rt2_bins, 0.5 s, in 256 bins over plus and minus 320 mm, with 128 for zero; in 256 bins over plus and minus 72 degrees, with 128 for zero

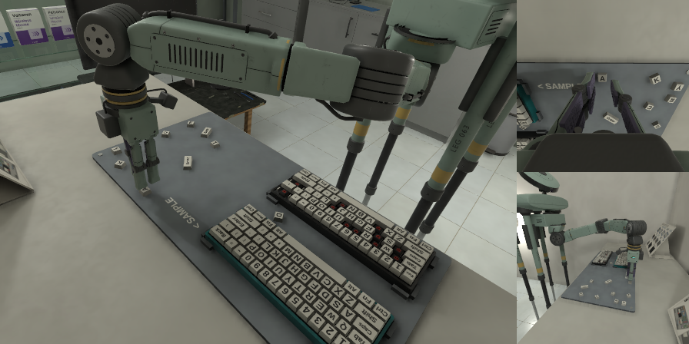R 824 -140 60, 0 0 -100, 14 -99 0, 26. Camera 949 334 440, -51 -59 -62, -79 60 8

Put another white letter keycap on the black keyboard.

0 128 128 121 128 128 128 200
